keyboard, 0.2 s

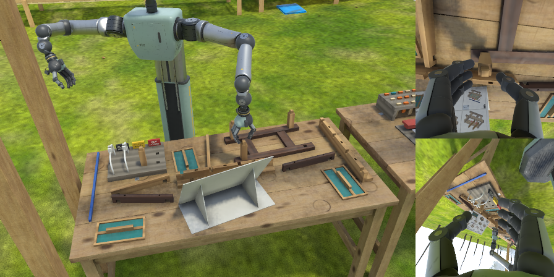R -834 870 1766, 41 82 -40, 32 29 90, 49, tips 0 -34 145, 23 33 146, 0 33 146, -23 33 146. L 125 1090 1495, 0 100 1, 98 0 20, 44, tips 0 31 145, 23 -27 146, 0 -31 147, -23 -31 146. Base. Camera 1251, -3 59 81, 100 6 0

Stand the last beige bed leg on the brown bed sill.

L> a18 r13 s1 e3 z6
